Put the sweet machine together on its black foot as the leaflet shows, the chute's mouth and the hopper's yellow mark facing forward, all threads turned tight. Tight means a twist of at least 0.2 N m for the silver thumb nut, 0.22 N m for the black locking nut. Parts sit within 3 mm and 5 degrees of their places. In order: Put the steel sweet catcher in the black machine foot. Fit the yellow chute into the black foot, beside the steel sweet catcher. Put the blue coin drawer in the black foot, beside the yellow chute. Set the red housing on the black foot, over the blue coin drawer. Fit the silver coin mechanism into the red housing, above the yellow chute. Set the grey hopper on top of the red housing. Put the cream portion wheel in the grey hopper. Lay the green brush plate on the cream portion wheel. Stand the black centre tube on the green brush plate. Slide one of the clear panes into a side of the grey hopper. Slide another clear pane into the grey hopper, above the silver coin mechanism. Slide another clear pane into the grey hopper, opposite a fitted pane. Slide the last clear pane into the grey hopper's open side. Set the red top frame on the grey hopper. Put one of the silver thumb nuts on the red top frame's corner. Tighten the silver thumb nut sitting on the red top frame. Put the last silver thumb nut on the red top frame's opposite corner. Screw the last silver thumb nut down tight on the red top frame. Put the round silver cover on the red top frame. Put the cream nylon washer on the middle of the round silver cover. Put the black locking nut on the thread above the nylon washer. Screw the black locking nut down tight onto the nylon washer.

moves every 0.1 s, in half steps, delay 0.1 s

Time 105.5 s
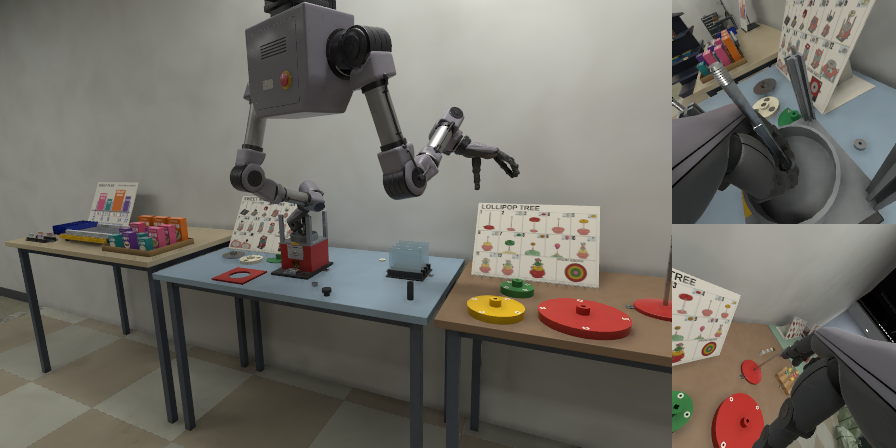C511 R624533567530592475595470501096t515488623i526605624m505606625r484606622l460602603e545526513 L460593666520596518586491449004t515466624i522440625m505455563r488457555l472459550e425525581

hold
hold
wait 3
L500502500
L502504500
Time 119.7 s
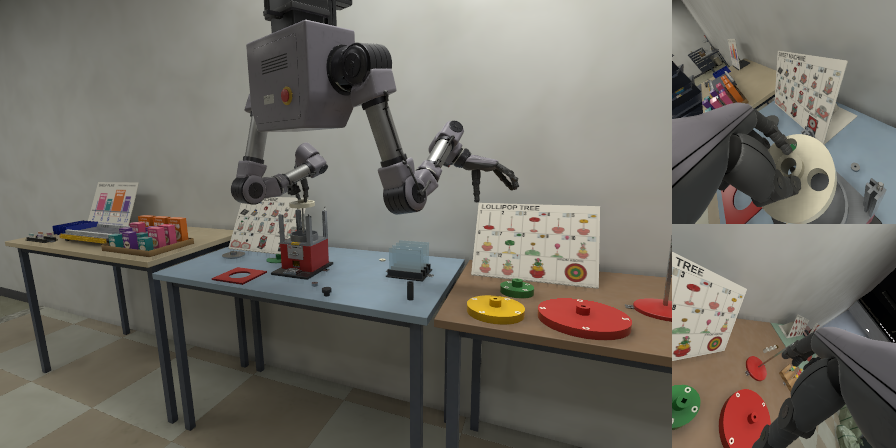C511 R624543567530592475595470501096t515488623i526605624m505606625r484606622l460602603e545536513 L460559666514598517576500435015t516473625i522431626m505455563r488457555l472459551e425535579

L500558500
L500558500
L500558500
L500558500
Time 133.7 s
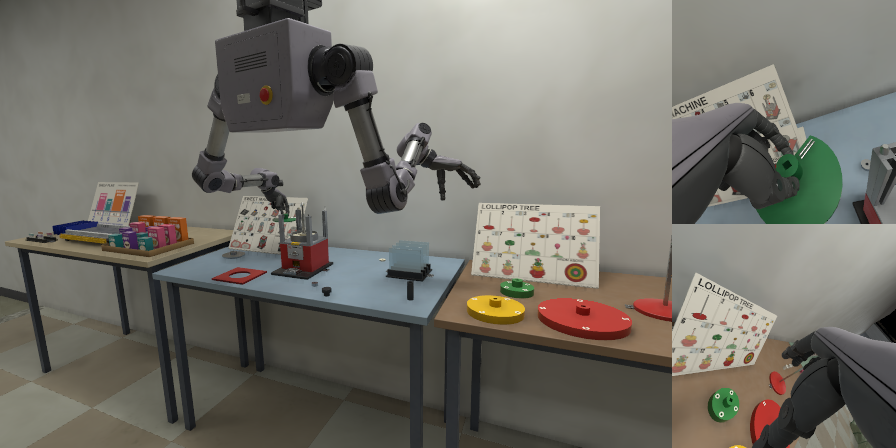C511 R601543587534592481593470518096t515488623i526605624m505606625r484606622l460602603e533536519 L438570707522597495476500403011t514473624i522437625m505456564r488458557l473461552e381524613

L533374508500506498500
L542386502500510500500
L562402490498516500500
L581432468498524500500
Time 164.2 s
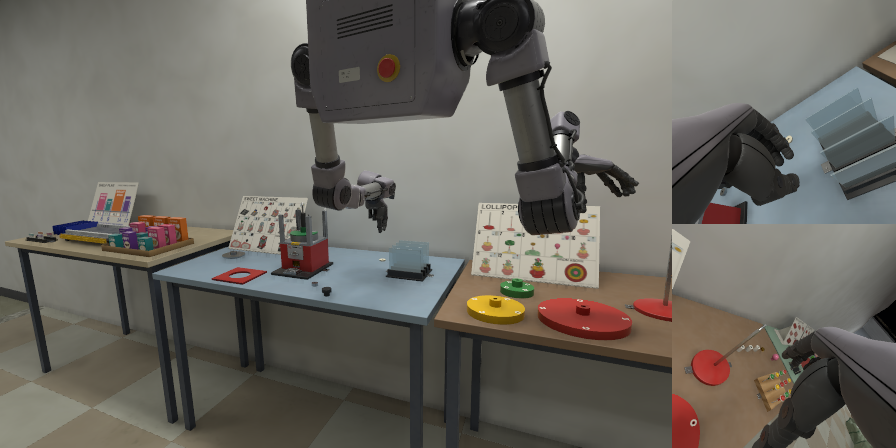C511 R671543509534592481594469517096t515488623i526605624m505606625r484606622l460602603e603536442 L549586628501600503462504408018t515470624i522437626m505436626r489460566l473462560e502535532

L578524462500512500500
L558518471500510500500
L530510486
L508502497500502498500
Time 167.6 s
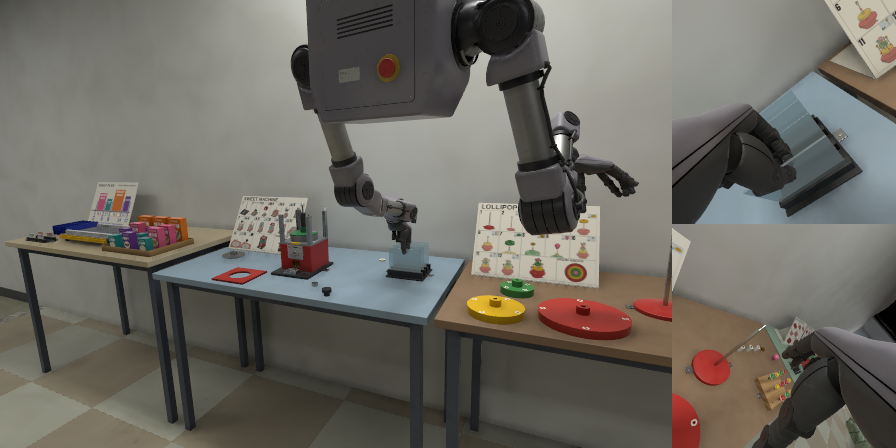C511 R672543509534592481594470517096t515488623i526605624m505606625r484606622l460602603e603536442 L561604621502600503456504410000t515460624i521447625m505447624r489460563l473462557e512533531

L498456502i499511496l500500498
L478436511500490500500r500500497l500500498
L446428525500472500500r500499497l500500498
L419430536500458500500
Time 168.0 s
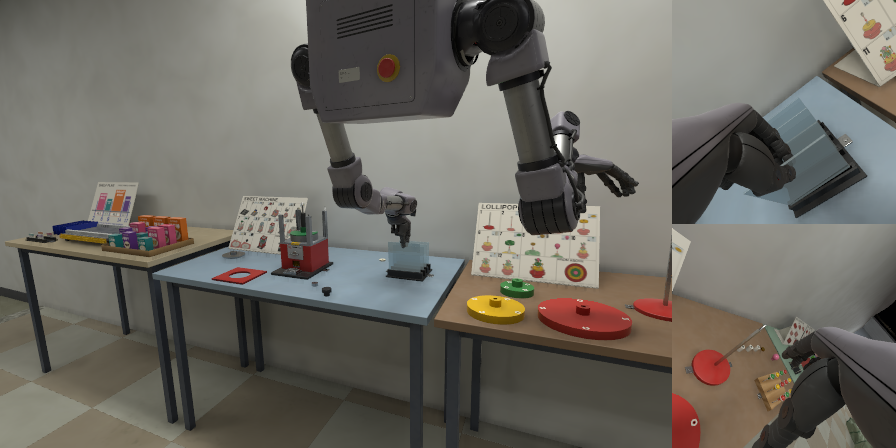C511 R672543509534592481594470517096t515488623i526605624m505606625r484606622l460602603e603536442 L556592624502600504464504407000t515459624i521447625m505447624r488459559l473462555e508535529

L408434540500454500500r500499497l500499498
L401434543502452500500
L403436544502452500500
L404434542502450500500i499512495r500499499l500499498
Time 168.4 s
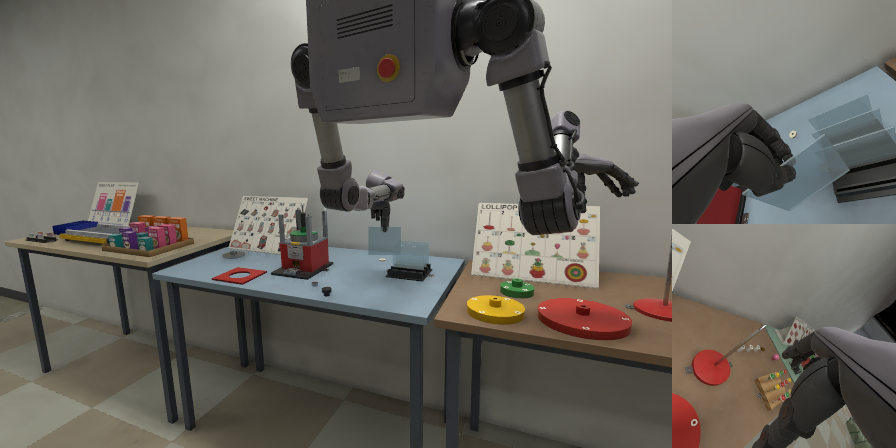C511 R672543509533592481594470517096t515488623i526605624m505606625r484606622l460602603e603536442 L536578633501600505498505400000t515459624i521447625m505447624r488458556l473461553e498535533

L405434544500450500500
L403432546500450502500
L403432546502452502500
L403434544502452502500
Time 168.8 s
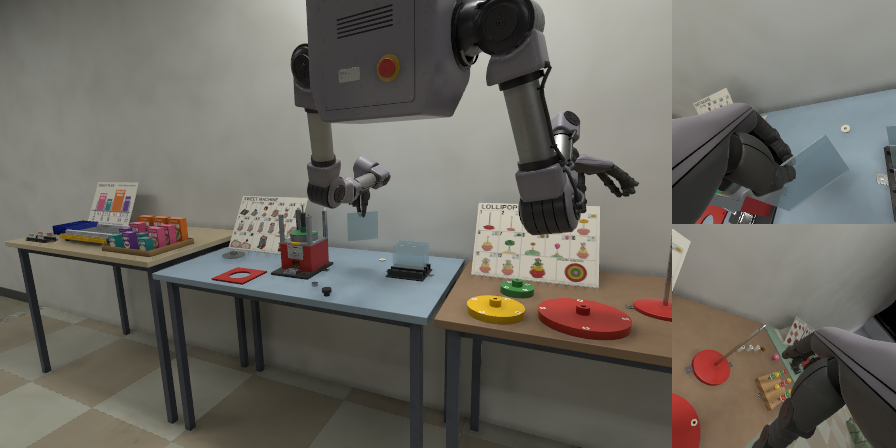C511 R672543509534592481594470517096t515488623i526605624m505606625r484606622l460602603e603536442 L515564642499600506533506406000t515460624i521447625m505447624r488457556l472461551e489532543

L401436543502450502500
L401432545500450502500
L403434544500452502500
L406436542502452502500
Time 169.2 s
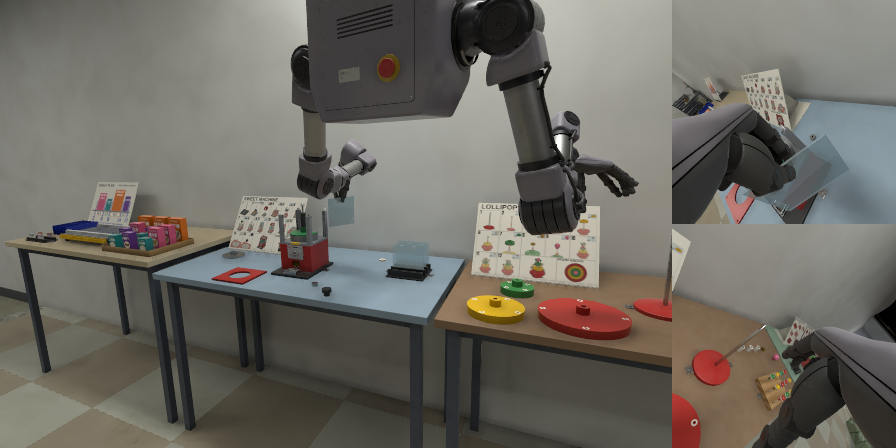C511 R672543509534592481594470517096t515488623i526605624m505606625r484606622l460602603e603536442 L495550651497600505564506423000t515460624i521447625m505447624r488457556l472461551e481524556

L408438540502452502500
L423448534500460500500
L440458528500470500500
L461474517500480502500t503481492m500508496l500499500
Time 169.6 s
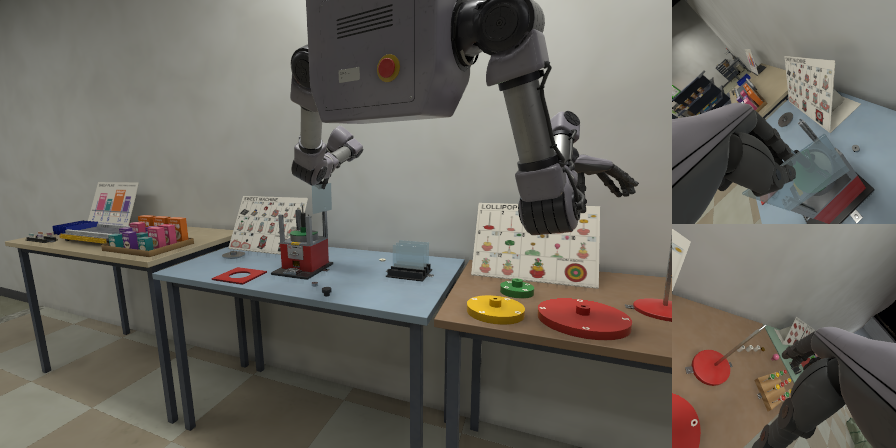C511 R672543509534592481594470517096t515488623i526605624m505606625r484606622l460602603e603536442 L479540658495600505582507443000t515460624i521447625m505447624r488457556l472461551e478515567

L485488506
hold
L500500500
hold
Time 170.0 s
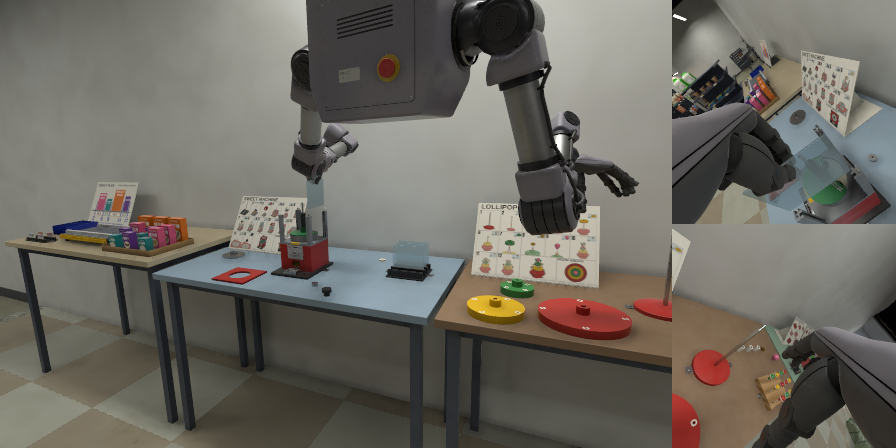C511 R672543509534592481594470517096t515488623i526605624m505606625r484606622l460602603e603536442 L476537659494600504585507448000t515460624i521447625m505447625r488457556l472460551e478513568

hold
hold
L502510500502496498500
L504520503502494498500
L502526500
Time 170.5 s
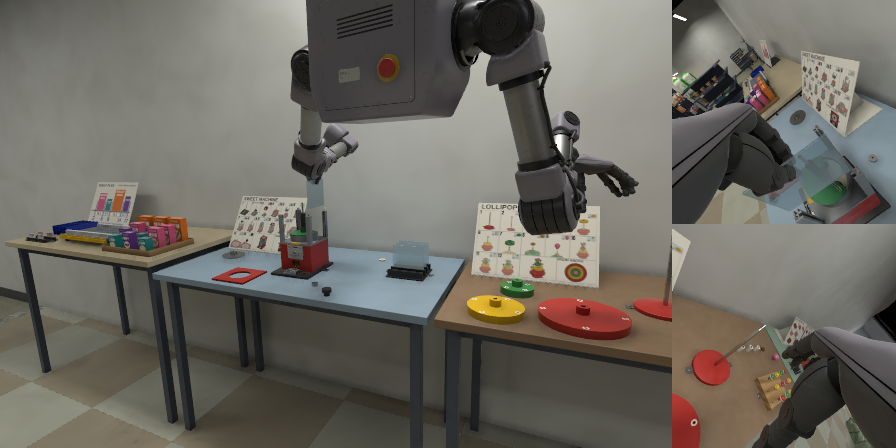C511 R672543509534592481594470517096t515488623i526605624m505606625r484606622l460602603e603536442 L476539659495600505587507451000t515460624i521447625m505447625r488457556l472460551e479514568

L500522500502498500500
L498514500
hold
hold
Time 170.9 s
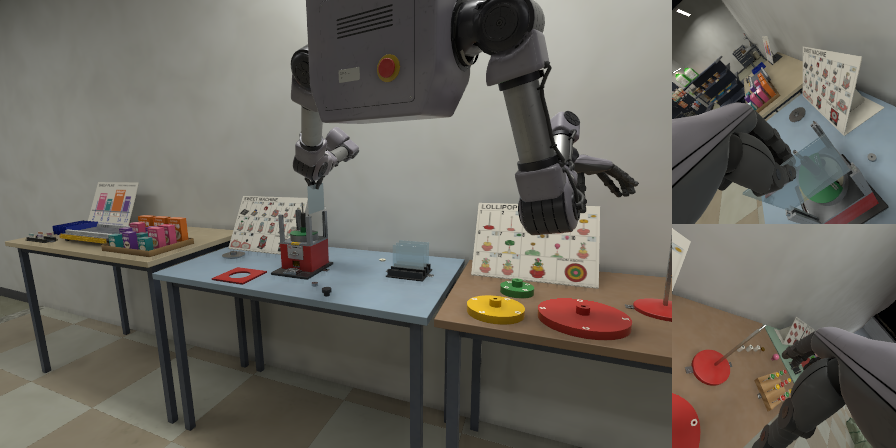C511 R672543509534592481594470517096t515488623i526605624m505606625r484606622l460602603e603536442 L476543660494600506587508451000t515460624i521447625m505447625r488457556l472460551e479514567

hold
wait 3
L500502500
L502506500
L502510500498500500500
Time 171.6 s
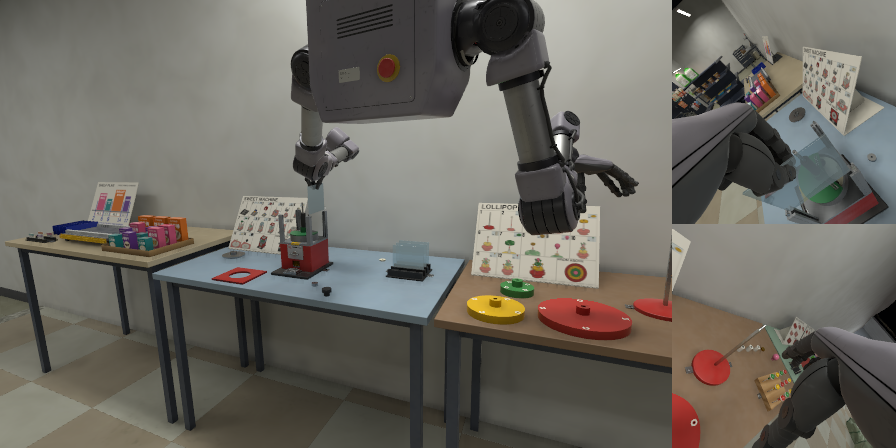C511 R672543509534592481594470517096t515488623i526605624m505606625r484606622l460602603e603536442 L476543660494600506587508451000t515460624i521447625m505447625r488457556l472460551e479515567

L500510500
L500508500i499513494
L500510500
L500510500
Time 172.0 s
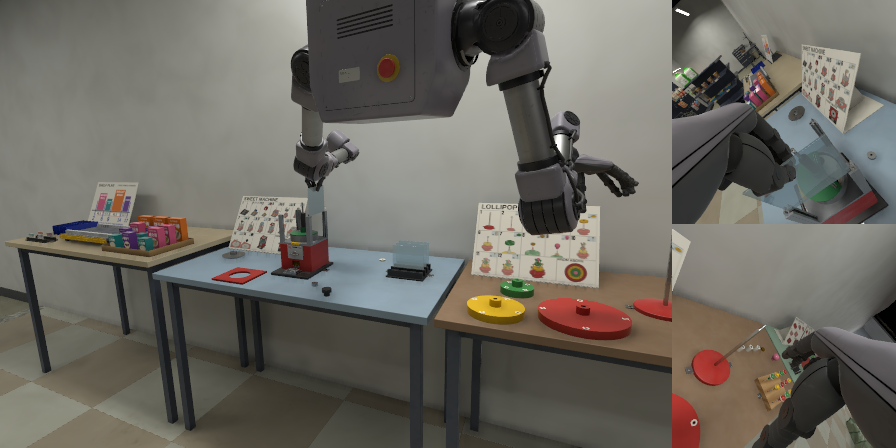C511 R672543509534592481594470517096t515488623i526605624m505606625r484606622l460602603e603536442 L477545660495600505587507451000t515460624i521447625m505447625r488457556l472460551e480515567

L500510500
L500508500
hold
hold
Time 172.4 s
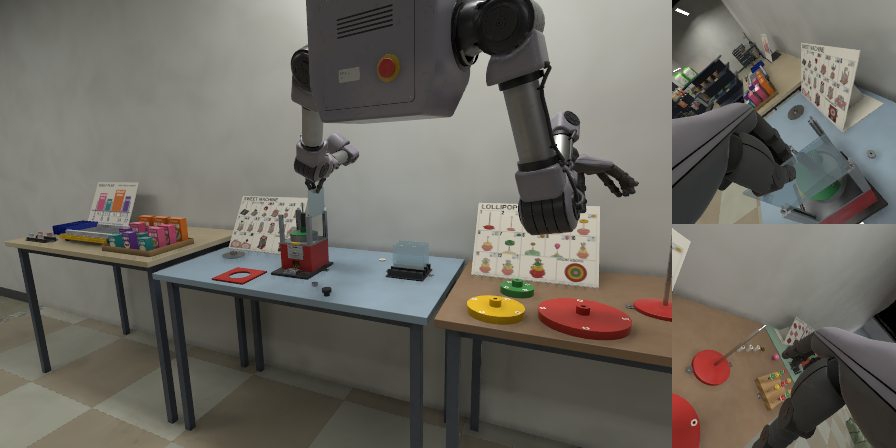C511 R672543509534592481594470517096t515488623i526605624m505606625r484606622l460602603e603536442 L477547660494600505587507451000t515460624i521447625m505447624r488457556l472460551e480515567

hold
L500524500
L500548500
L500564498
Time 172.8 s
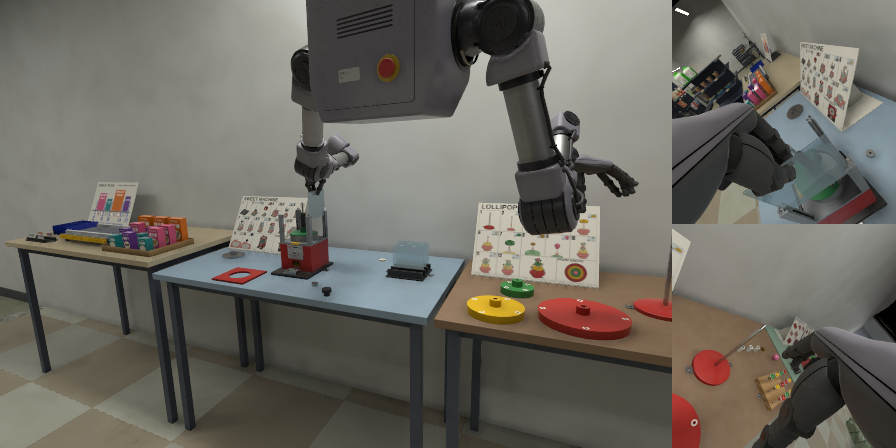C511 R672543509534592481594470517096t515488623i526605624m505606625r484606622l460602603e603536442 L477554659495600505587507451000t515460624i521447625m505447624r488457556l472460551e481516566

L500564500
L500568500
L500566500
L500560500
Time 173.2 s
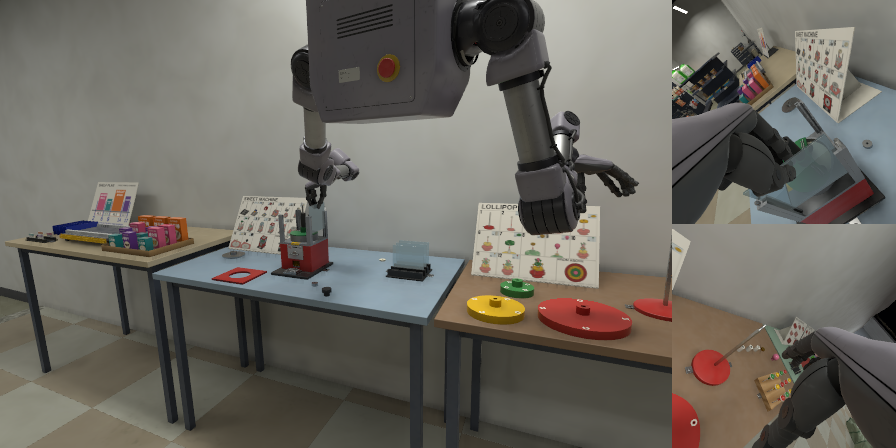C511 R672543509534592481594470517096t515488623i526605624m505606625r484606622l460602603e603536442 L476566660494600505587507451000t515460624i521447625m505447624r488457556l472460551e484518564

L502548500502500498500
L500526500
hold
L500500500
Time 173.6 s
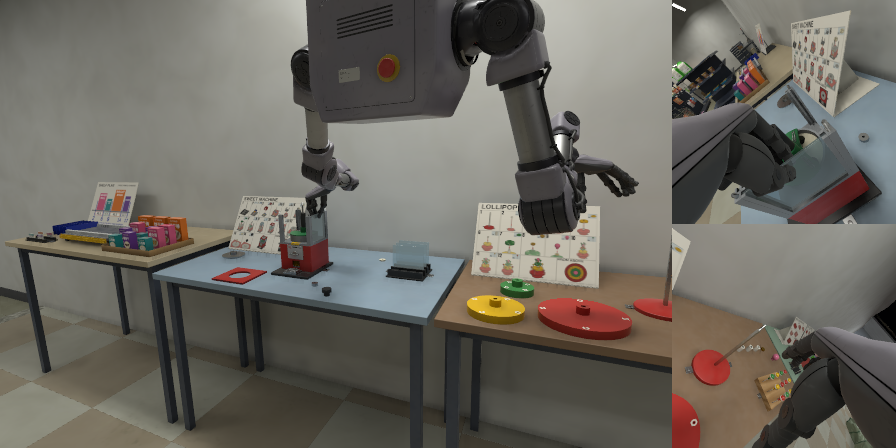C511 R672543509534592481594470517096t515488623i526605624m505606625r484606622l460602603e603536442 L477573660495600506587507451000t515460624i521447625m505447625r488457556l472460551e486518564

hold
Lt502485495i499510496m500506498
Lt501495498i500503498m500502499
Lt500501500i500499500m500499500
hold
Li500499500m500499500
Lt500501500m500499500
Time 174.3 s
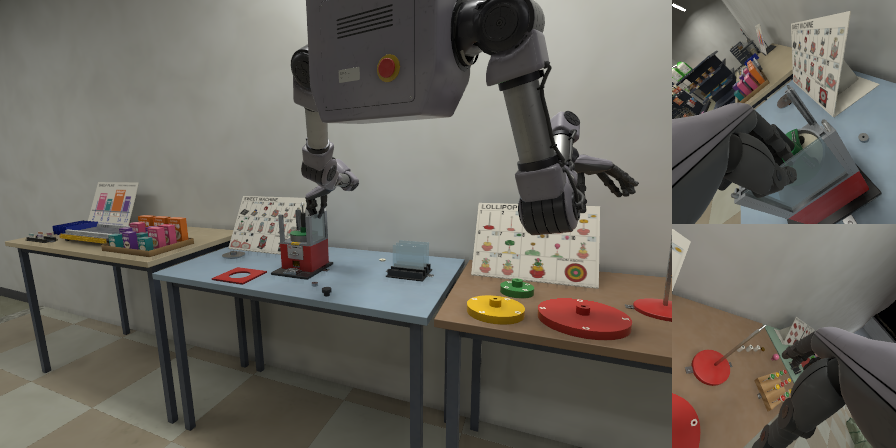C511 R672543509534592481594470517096t515488623i526605624m505606625r484606622l460602603e603536442 L477573659495600506587507451002t515462624i521445625m505445625r488457556l472460551e486518564

Lt500503500i500497500m500497500
Lt500506500i501494500m500494500r500501503l500501502
Lr500502506l500501504
Lt500503500r500503507l500501504
L500496500r500501506l500501505
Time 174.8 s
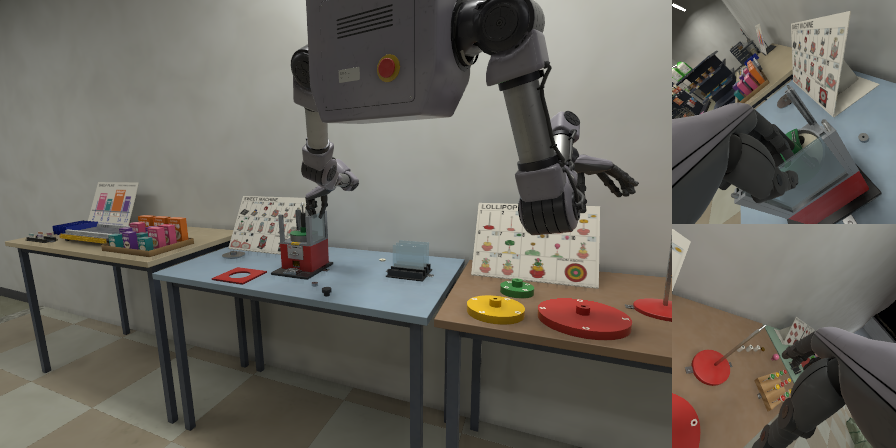C511 R672543509534592481594470517096t515488623i526605624m505606625r484606622l460602603e603536442 L477573659495600506587507451013t515467624i522439625m505440625r489460561l473461554e486518564

L506474497r500500504l500501504
L513454494l500501504
L528454488r500500502l500501502
L539470483
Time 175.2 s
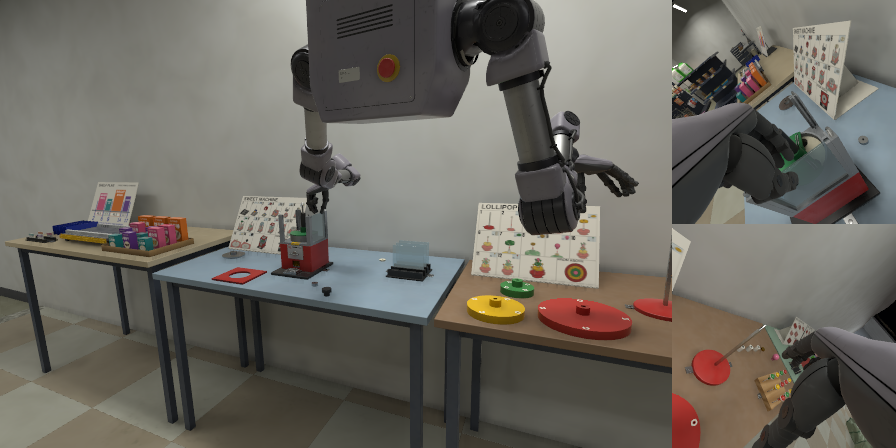C511 R671543509533592481594470517096t515488623i526605624m505606625r484606622l460602603e603536442 L479565658495600506587507451013t515467624i522439625m505439625r489460565l473462559e485519563

L530488486
L511498493
hold
hold
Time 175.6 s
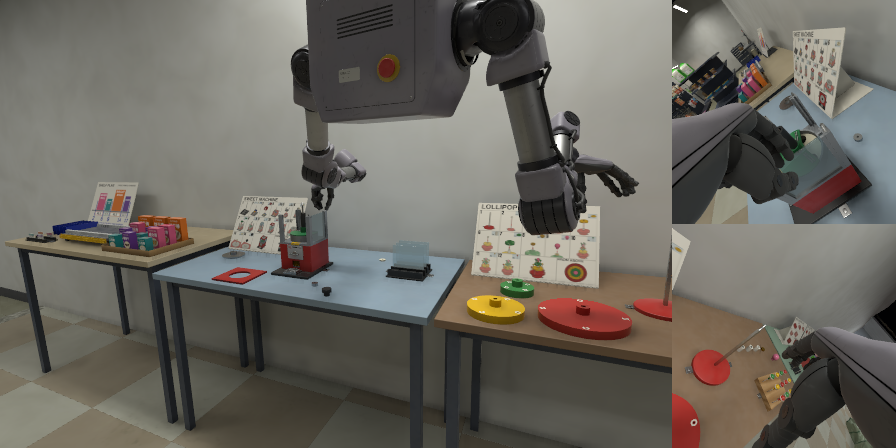C511 R671543509534592481594470517096t515488623i526605624m505606625r484606622l460602603e603536442 L483564656495600506587507451013t515467624i522439625m505439625r489460566l473462559e486520562

hold
L527508494500514500500t500502500i500498500m500497500
L559518484498530498500
L586528473496544497500
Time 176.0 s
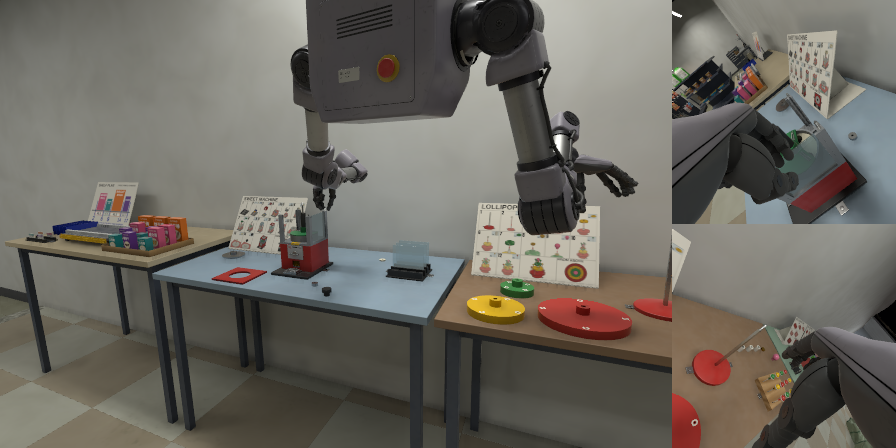C511 R672543509534592481594470517096t515488623i526605624m505606625r484606622l460602603e603536442 L492566654497600505579506439017t515469624i522437625m505437625r489460566l473462559e487522559

L601532471498554498500
L611534468498560498500
L609536468496558499500
L613536469496560499500
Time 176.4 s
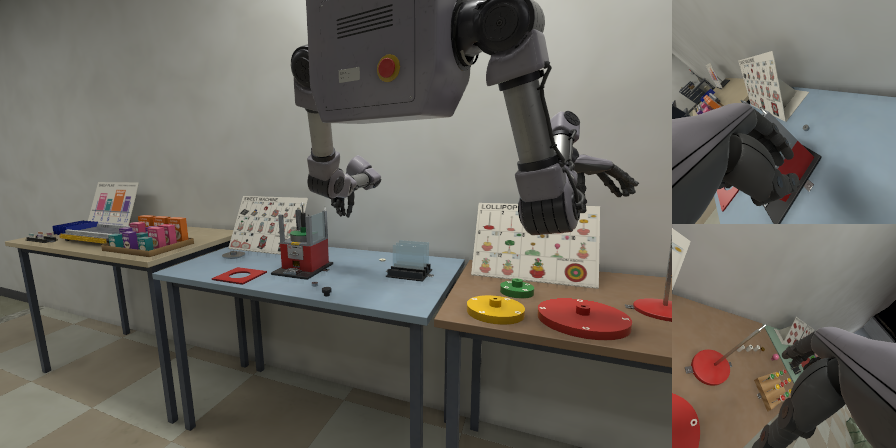C511 R671543509534592481594470517096t515488623i526605624m505606625r484606622l460602603e603536442 L512572648499600504552504414018t515469624i522437625m505436625r489460566l473462559e494529549

L611534468496560497500
L611534468496558497500
L611534470498558500500
L613536469498560500500
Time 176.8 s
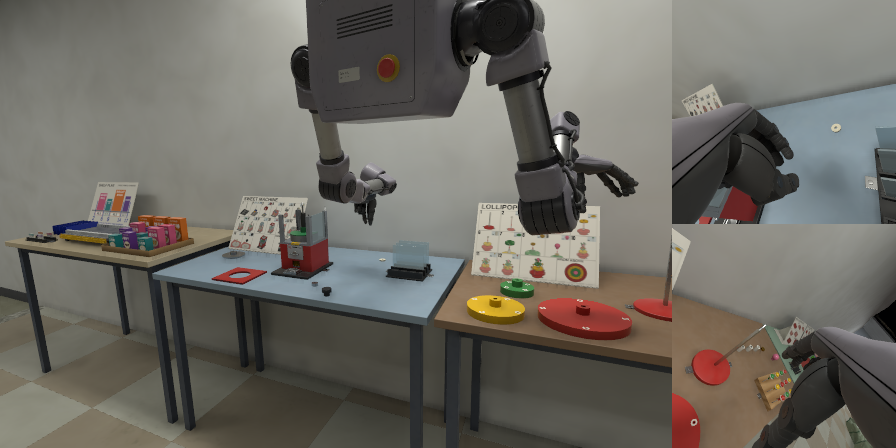C511 R672543509534592481594469517096t515488623i526605624m505606625r484606622l460602603e603536442 L536580641500600502511502401018t515469624i522437625m505436625r489460566l473462559e503531542

L611534470496560499500
L607532472496556499500
L605530472498554500500
L584526475498544500500
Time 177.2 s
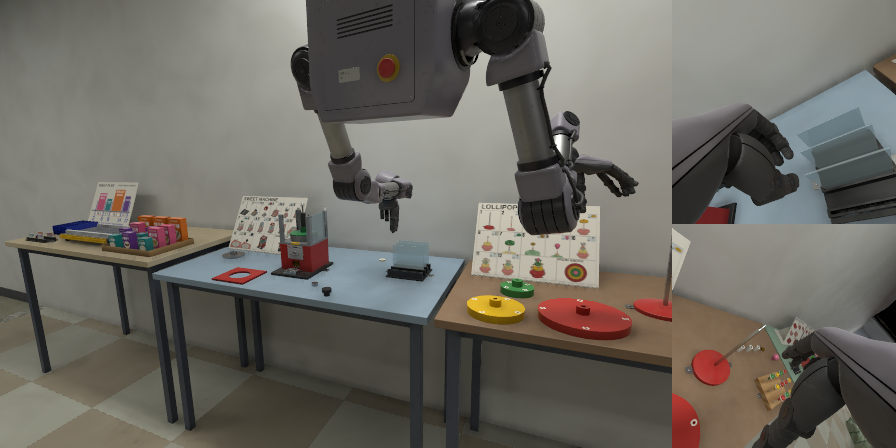C511 R672543509534592481594469517096t515488623i526605624m505606625r484606622l460602603e603536442 L559587635499600500469499405018t515469624i522437625m505436625r489460566l473462559e513529540

L559520484498532500500
L531510492498518500500
L510502497
L500500500
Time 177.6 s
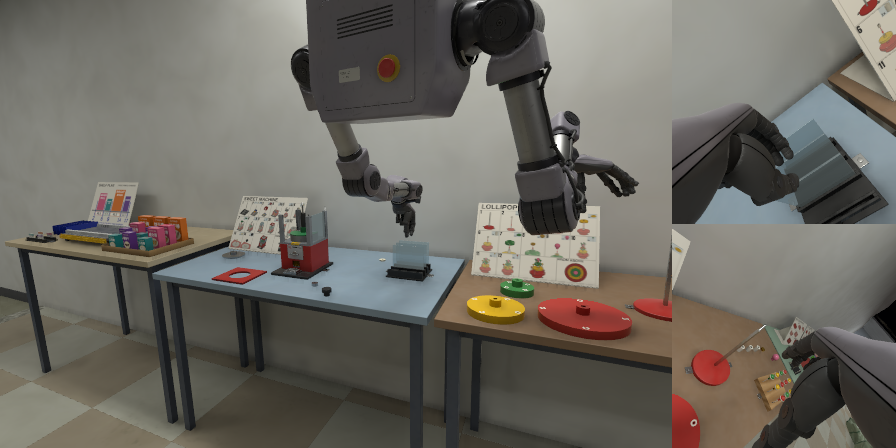C511 R672543509534592481594469517096t515488623i526605624m505606625r484606622l460602603e603536442 L567589632499600499455498411018t515469624i522437625m505436625r489460566l473462559e518527541

hold
hold
L500518500
L500536500
L500546500
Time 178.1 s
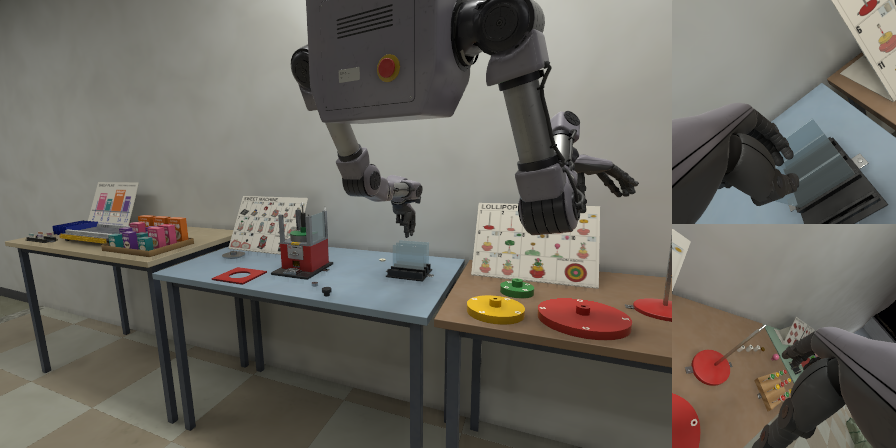C511 R672543509534592481594470517096t515488623i526605624m505606625r484606622l460602603e603536442 L567592632499600498455498411018t515469624i522437625m505436625r489460566l473462559e518527542

L500546500498500500500
L500542498
L500536498
L500522498
